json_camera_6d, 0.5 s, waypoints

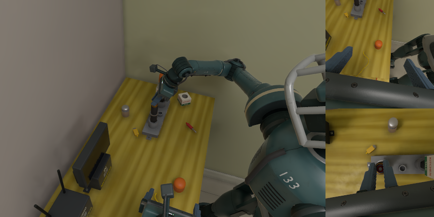R -35 -32 989, -51 57 64, 8 -71 70, 16. L 27 238 596, 16 -6 99, 95 28 -14, 110. Base. Camera 1719, 8 -69 -71
{"right": {"position": [-0.035, -0.032, 0.989], "rotation": [-0.856, -0.407, -0.318, 0.078, -0.711, 0.699], "gripper": 0.016}, "left": {"position": [0.027, 0.238, 0.596], "rotation": [0.267, -0.958, -0.103, 0.950, 0.279, -0.138], "gripper": 0.110}, "base": [0.000, 0.000, 0.000]}

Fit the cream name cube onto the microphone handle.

{"right": {"position": [-0.034, -0.033, 0.988], "rotation": [-0.856, -0.407, -0.318, 0.078, -0.711, 0.699], "gripper": 0.031}, "left": {"position": [0.027, 0.238, 0.595], "rotation": [0.267, -0.958, -0.103, 0.950, 0.280, -0.138], "gripper": 0.110}, "base": [0.000, 0.000, 0.000]}
